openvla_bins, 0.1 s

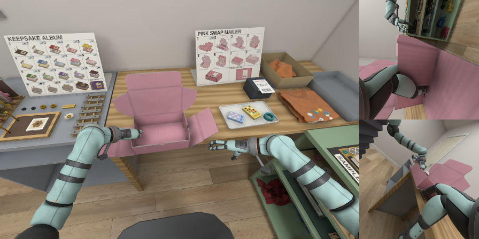R 174 140 601, -37 50 79, -88 -46 -12, 81, tips 12 -16 100, 17 92 103, 3 96 102. L -195 67 653, -2 6 100, -99 15 -3, 0, tips 13 -35 104, 17 -44 104, 4 -44 105. Base. Head -8 43. Camera 1349, 2 -63 -78

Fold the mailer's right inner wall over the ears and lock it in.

130 121 136 130 121 134 255 128 128 128 128 128 128 128 128 128 128 128 128 128 128 128 0 128 128 128 128 128 128 128 128 128 128 128 128 128 128
